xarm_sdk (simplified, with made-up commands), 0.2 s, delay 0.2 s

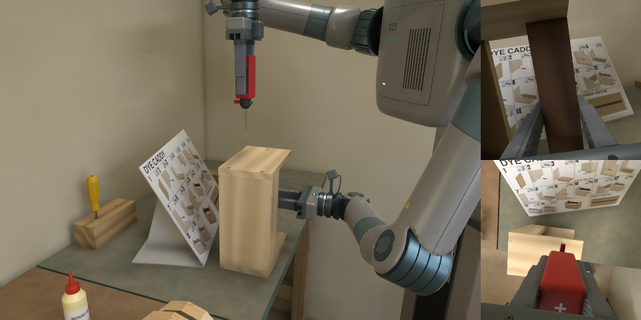R 461 -166 437, -1 2 -100, -55 -84 -1, 42. L 412 -178 135, 86 -52 0, -52 -86 0, 50. Base. Camera 662 747 538, -19 -93 -30, -98 20 0
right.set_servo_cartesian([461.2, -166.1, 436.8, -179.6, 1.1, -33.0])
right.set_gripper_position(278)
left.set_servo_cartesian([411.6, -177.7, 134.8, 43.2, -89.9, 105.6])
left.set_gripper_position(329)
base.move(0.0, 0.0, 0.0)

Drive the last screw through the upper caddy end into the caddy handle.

right.set_servo_cartesian([460.6, -166.8, 437.9, -179.5, 1.1, -33.0])
right.set_gripper_position(209)
left.set_servo_cartesian([391.9, -182.7, 134.8, 93.1, -89.9, 55.2])
left.set_gripper_position(262)
base.move(17.5, 3.7, 0.0)
